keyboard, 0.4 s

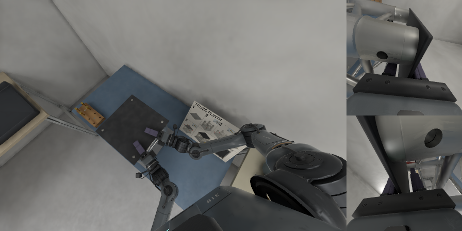R -142 678 167, -93 -1 37, -1 100 1, 34. L -195 678 96, -64 -2 77, 1 -100 -2, 34. Base. Camera 1704, 0 93 36, 100 0 0

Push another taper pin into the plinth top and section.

R> d8 s2 k1 L> d5 s7
